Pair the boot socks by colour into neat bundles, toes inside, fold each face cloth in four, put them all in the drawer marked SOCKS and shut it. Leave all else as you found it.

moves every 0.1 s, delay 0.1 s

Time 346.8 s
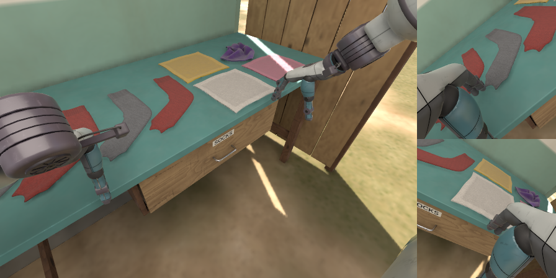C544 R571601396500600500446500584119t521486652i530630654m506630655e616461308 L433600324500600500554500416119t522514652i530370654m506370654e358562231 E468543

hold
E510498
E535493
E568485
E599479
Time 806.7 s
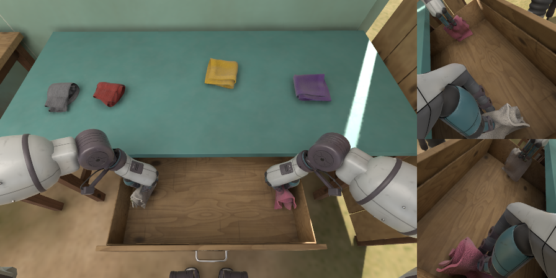C561 R563685303524597500403524501006t521536654i530561654m506564656e650606226 L441681303477597500403477500004t520461654i531437655m505437655e340579253 E500560

R487512500 L513514500
R486512500 L513514500
R486512500 L513514500e509512509
R485512500 L513514500
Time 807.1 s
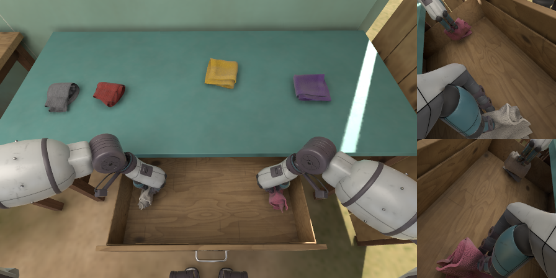C561 R556691303524597500403524501006t521536654i530561654m506564656e644614227 L447688303476597500403476500004t520461654i531437655m505437655e344587257 E500560

R486512500 L514513500
R486512500 L514514499
R486512501 L514514500
R485512500 L513514500
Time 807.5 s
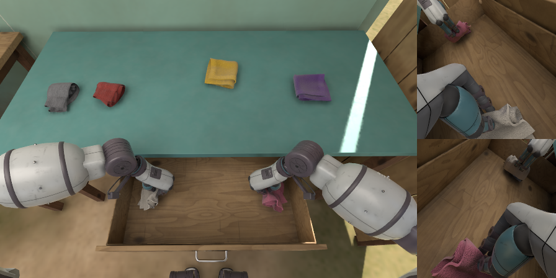C561 R550696303524597500403524501006t521536654i530561654m506564656e639619228 L453694303476597500403476500004t520461654i531437655m505437655e349593260 E500560

R485512500 L513513500
R485512500e485514500 L514513499
R485512500 L514513499
R487511499 L512512500
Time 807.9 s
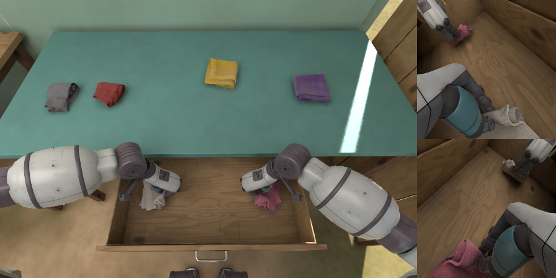C561 R544702303524597500403524501006t521536654i530561654m506564656e633625229 L459700303476597500403476500004t520461654i531437655m505437655e353599262 E500560

R489508500 L510510500
R491505500 L508507500
R495504500 L505505500
R498502500 L502502500
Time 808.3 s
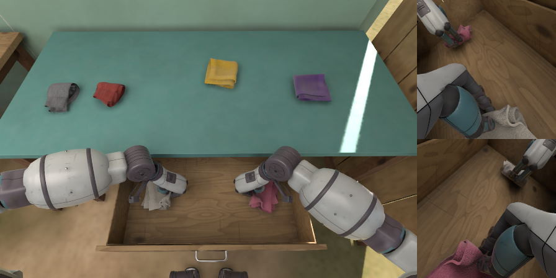C561 R539705303524597500403524501006t521536654i530561654m506564656e630628229 L463704303476597500403476500004t520460654i531436655m505436655e356602263 E500560

R499501500
hold
hold
R499500500i499490496 L501500500t503476493i498513495m501508497
R497500500t502517495i499498498m500499497 L503500500t503485495i498504497m500500498
